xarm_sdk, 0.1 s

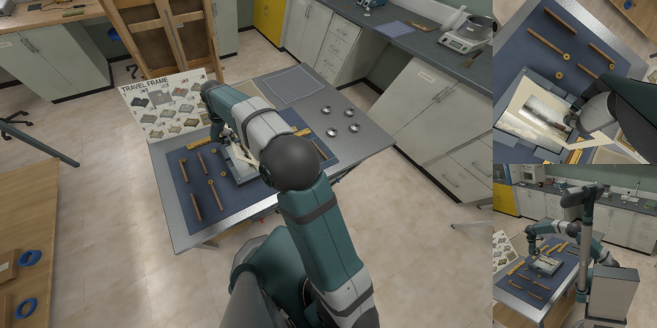R 251 562 195, 52 -30 -80, -69 40 -60, 0, tips 16 38 123, 17 51 124, 7 45 63. Base. Head 44 61. Camera -12 218 764, 35 34 -87, 69 -72 0
arm.set_servo_cartesian([250.8, 562.4, 195.4, -143.1, 0.2, -120.1])
arm.set_gripper_position(0)
arm.move_thumb(15.7, 37.7, 123.1)
arm.move_index(16.8, 51.4, 124.3)
arm.move_middle(6.7, 44.8, 62.8)
base.move(0.0, 0.0, 0.0)
head.move(43.9, 61.0)

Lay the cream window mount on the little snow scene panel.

arm.set_servo_cartesian([257.4, 557.7, 178.1, -143.1, 0.2, -124.6])
arm.move_thumb(16.1, 44.3, 120.6)
arm.move_index(18.2, 46.4, 122.2)
arm.move_middle(6.7, 44.6, 63.2)
